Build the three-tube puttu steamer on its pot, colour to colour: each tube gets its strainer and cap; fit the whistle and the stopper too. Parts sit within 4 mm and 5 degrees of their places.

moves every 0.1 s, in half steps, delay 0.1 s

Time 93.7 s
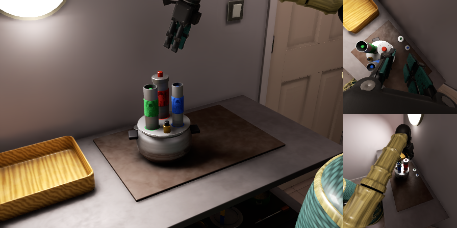C526 R501576542468593516545500589032e637543510

R431550560500492500500
R422568531503490501500
R422580507503490501508e440528514
R429588493501490502500e447526513
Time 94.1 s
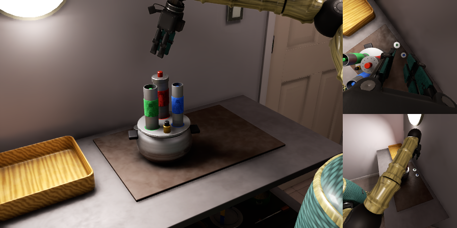C526 R487587553467593514539500592032e623551516

R434594490501490502500
R439600492501490502500
R446602498501490502500
R454602505501490502500
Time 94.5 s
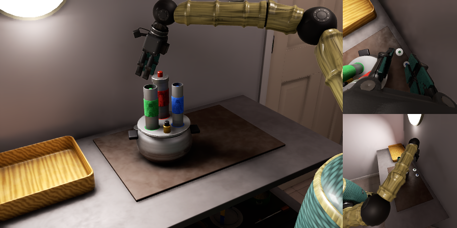C526 R473607552466593511532500595040e612558520

R460602514501492502500
R467606519501492502500
R472606521501492502500
R480606520501492502500e479546522
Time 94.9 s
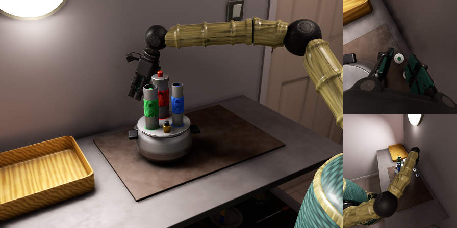C526 R465630556464593509525500597040e604568525

R486602517501494502500
R492582510
R497560503
R500530500
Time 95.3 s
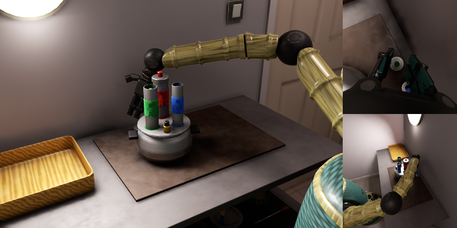C526 R462650559463593508522500598040e600578530

hold
hold
hold
R501516497
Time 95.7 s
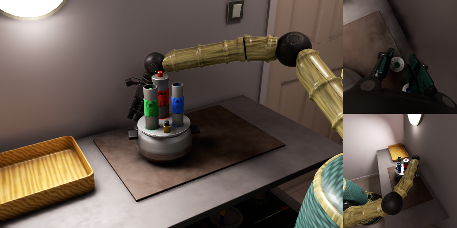C526 R462653559463593508522500598040e600579531

R501534497
R500538500
R500530500
R499516498
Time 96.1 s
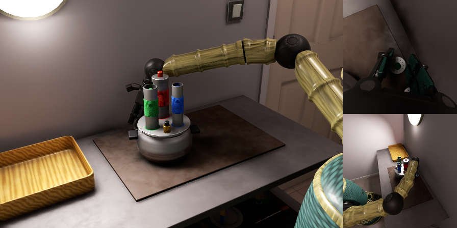C526 R462659559463593508522500598040e600581532

R499506498
hold
R501500497500500500460
hold
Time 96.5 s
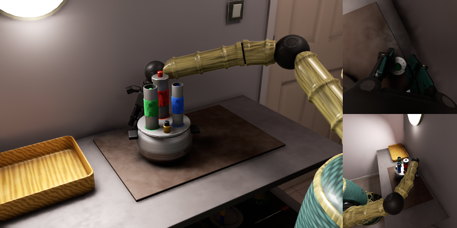C526 R462660559463593508522500598039e600582532

hold
hold
hold
hold
R502474499
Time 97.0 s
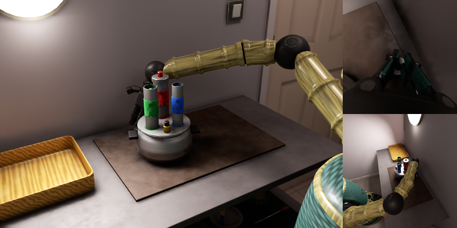C526 R463661559463593508522500598017e600582532

R504448500
R513418501500502500500
R521402502501504502500e527454483
R527394501501508502500
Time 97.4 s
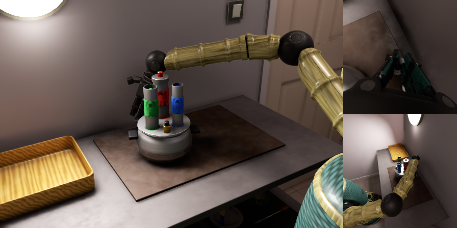C526 R464648559463592509523500597017e602578531

R531394497501510502500
R531394495501510502500
R530394493500510500500
R525394487500512500500
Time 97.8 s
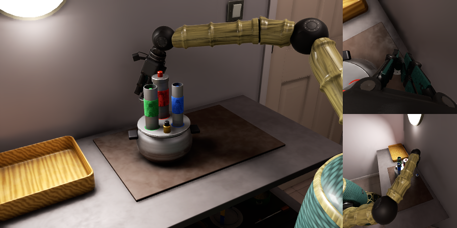C526 R471625559462592512530500595017e610567527

R521396478501512502500
R517396470502512504500
R516398462501512502500e514448458
R513404452501512502500e512446453
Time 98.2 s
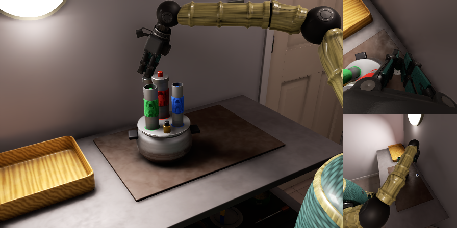C526 R475602554462591516539500592017e615557520

R513408441501512502500
R516420429501512502500
R519440417501510502500
R521474407501508502500
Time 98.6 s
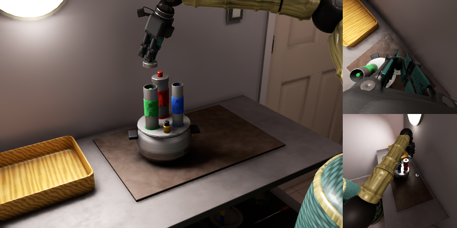C526 R479584540462590520547500588017e618546510

R526500407500508500500
R525516425500506500500
R520518447
R510512474
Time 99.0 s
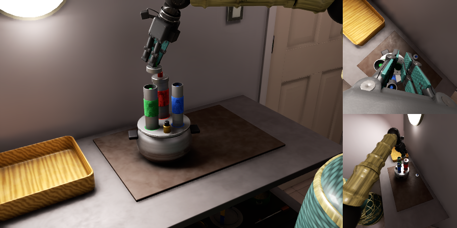C526 R484584522462590523551499586017e625538503

R503504492
hold
hold
R492508477
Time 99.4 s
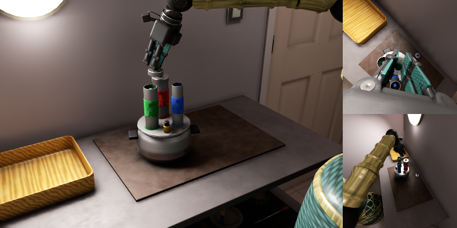C526 R484585520462590523551500586017e627538502

R486518456
R484524446
R487522453
R491520475
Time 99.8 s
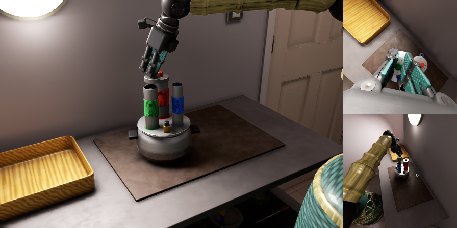C526 R482589511462590523551499586017e624536500

R493516494
R495514502
R496512502e495498498
R496512500496502495500
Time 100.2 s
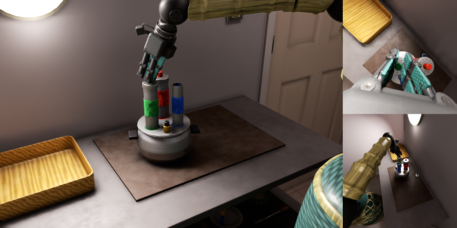C526 R480592510462590523551500586017e623536499

R497512499494500492500
R496514502496500491500
R499512503498500495500
hold
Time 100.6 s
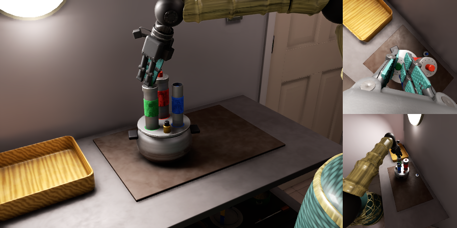C526 R480595510467592520552500586017e619537500

hold
R498504501499500498515
hold
R499502498
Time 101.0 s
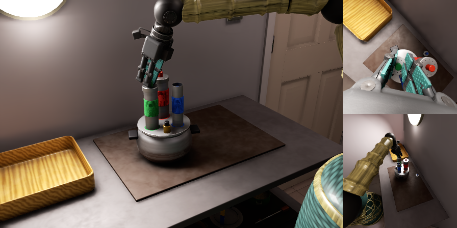C526 R479596510468593520551500586029e619537500

hold
hold
hold
R498478505
R494456516
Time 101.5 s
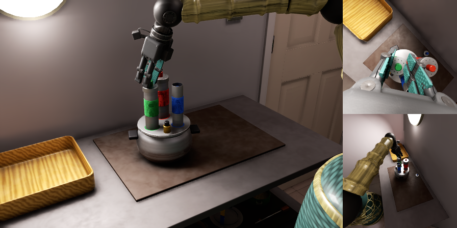C526 R479596510468593519551500586032e619537500

R485452544500502500500
R478466572500504500500
R474494593500506500500
R482522600500508500500
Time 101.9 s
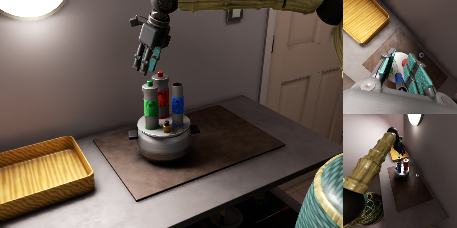C526 R477587519468593520553500585032e615539501

R493544600501508502500
R503558593501508502500
R510570585500508500500
R513574577500508500508e505528531
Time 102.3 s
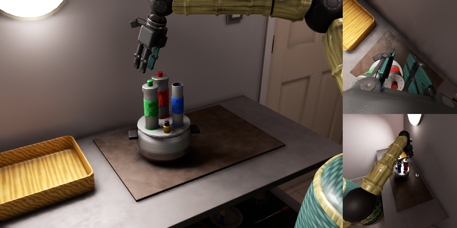C526 R475595540469593521557500582032e612546509

R516582570500508500500e509526529
R520586563502506499500
R522592558502506499500
R519594553501508502500
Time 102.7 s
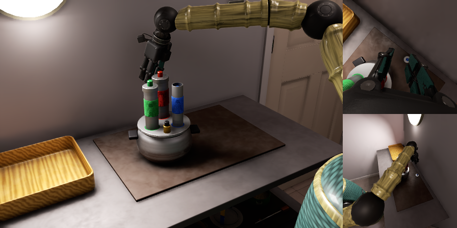C526 R479613556471593522562500579040e613553516

R517596547501508502500
R515596544500506500500
R513600538500506500500
R509598529500506500500e489528518
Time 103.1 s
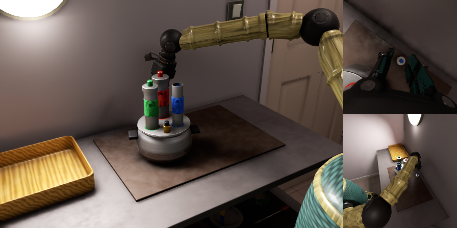C526 R483634567472593524566500575040e614560523

R506582517
R502556505
R501528502
R500508500
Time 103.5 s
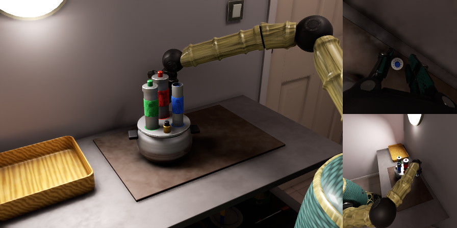C526 R485651571472593525568501574040e613566526

hold
hold
hold
hold
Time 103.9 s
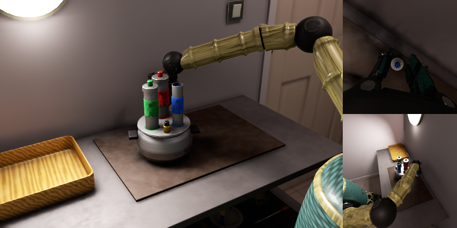C526 R485653571472593525568500574040e613566526

R500516500
R500534500
R500540500
R500530500
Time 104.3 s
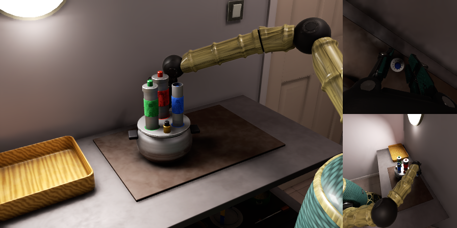C526 R485657571472593525568500574040e612567527

R500516500
hold
hold
R499498498500500500460
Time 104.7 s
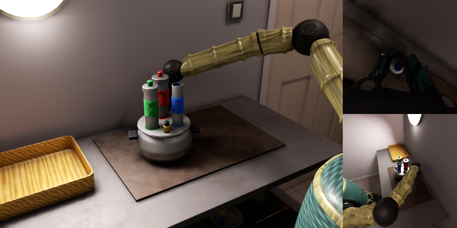C526 R485661571472593525568500574040e611569528

hold
hold
hold
hold
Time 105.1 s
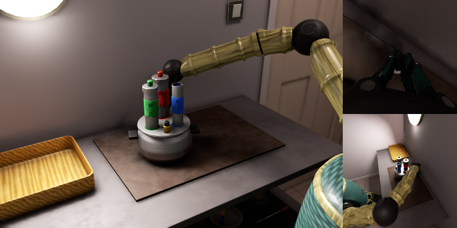C526 R485660571472593525568500574017e611569528

hold
R501478497
R504452494
R511426486
R516412477
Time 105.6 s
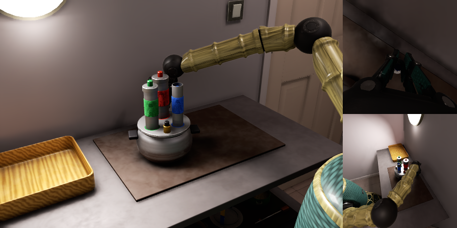C526 R485654570472593525568500574017e612567527

R520402471e532454474
R525402469499498498500
R528404470502496499500
R530406473501494502500
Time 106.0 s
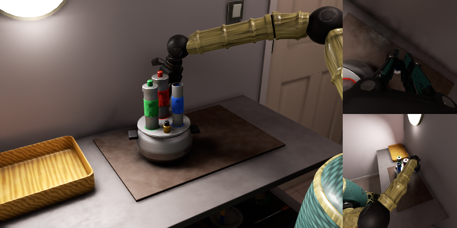C526 R490633564472593525567500574017e620558522

R530404475501492502500
R530404475501490502500
R531406471501490502500
R529410463502490504500
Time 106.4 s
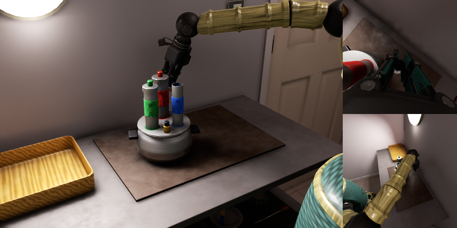C526 R496612559469592524562501579017e630552518

R527414453503490503500
R525418443503488501500e538472472
R521428429501490502500e535472471
R518440419501492502500e532472470
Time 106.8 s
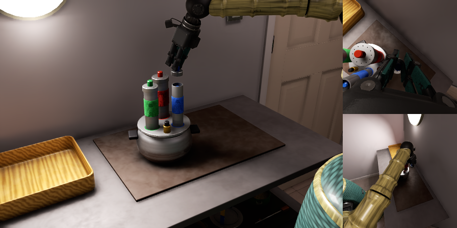C526 R502594548465591523555500583017e640546514

R515456412501492502500e528474470
R512472411
R511488427
R509500448
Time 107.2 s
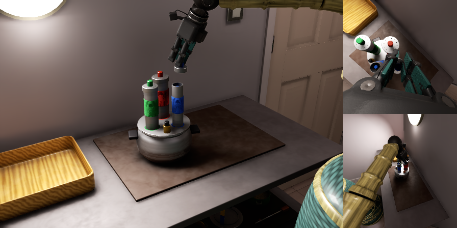C526 R505586529463590523552500585017e646540507

R505504473
hold
hold
hold
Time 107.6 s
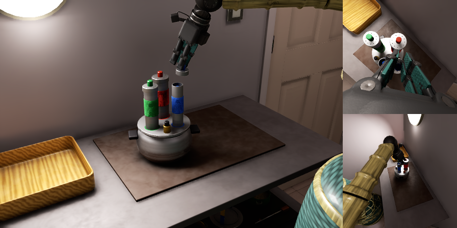C526 R506586524463590522552500585017e648538505

R494506476
R486512456
R483516448
R486516454500498500500
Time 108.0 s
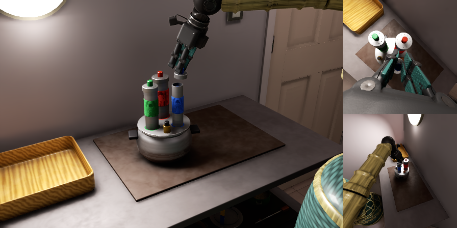C526 R504588518463590522552500585017e647537503

R490516474
R495514494
R495512502
R495512502
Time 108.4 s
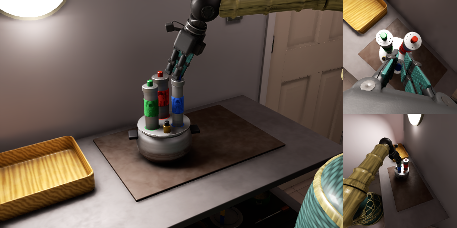C526 R502591514463590522551500586017e644536502

R496512502498500495500
R498514501494500492500
R496514502494500492500
R496512502498500495500
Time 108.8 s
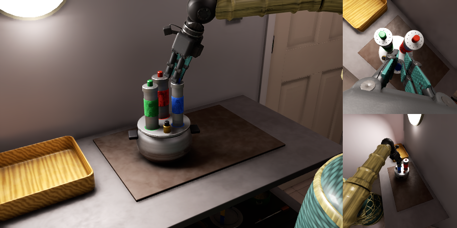C526 R502594514466592519551501586017e642537503

R499506498
hold
hold
hold
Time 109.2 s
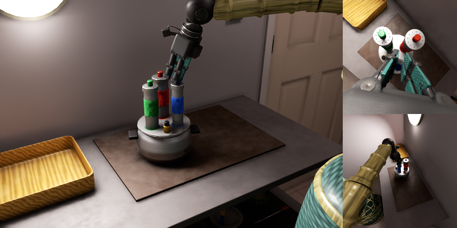C526 R501595515467593519551501586017e641537503

R499504498499500498515
hold
hold
hold
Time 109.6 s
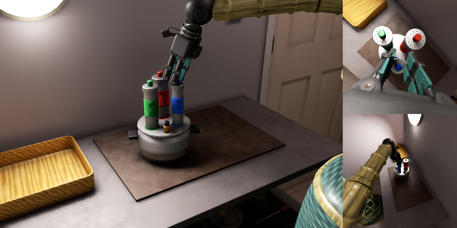C526 R501596514468593519551500586032e640538504

hold
hold
hold
R500478500
R502454499500500500506
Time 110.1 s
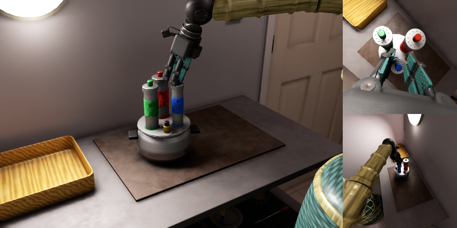C526 R501595514468593518551500586032e640538504

R511440491
R528444480500500500524
R551464468e550498499
R572482456500500500520e567516518
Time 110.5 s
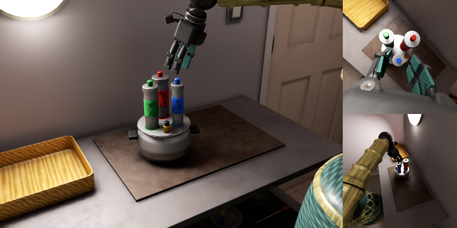C526 R505584512468593518551501586056e643536501

R582492449e573532535
R582496449e567540540
R567498459e551536536
R549500471e534524522
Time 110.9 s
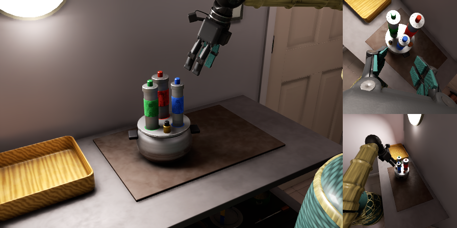C526 R522582501468593519551501586069e658541507

R524502485
hold
hold
hold
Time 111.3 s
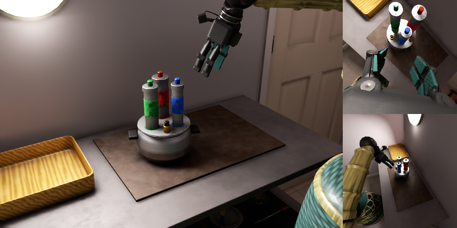C526 R527582498468593518551501586069e663544509

hold
hold
hold
hold
